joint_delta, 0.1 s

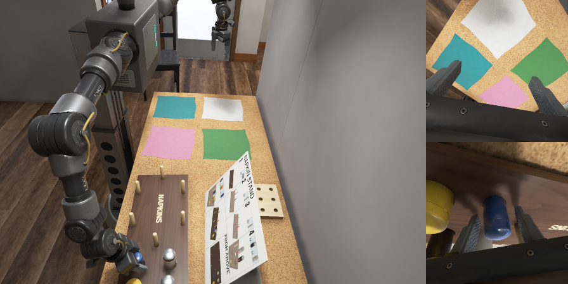R joints 58 90 -136 75 10 29 60, 216 -698 55, 34 25 -91, -58 81 0, 56. L joints 128 43 -119 129 -71 19 -152, 420 290 381, 0 0 -100, 57 -82 0, 110. Torso joints 870. Base. Camera 426 -1098 934, 0 76 -65, 100 5 6

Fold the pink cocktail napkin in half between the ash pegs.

R523542551532409503446500 L500501500501500500500500 B500500500
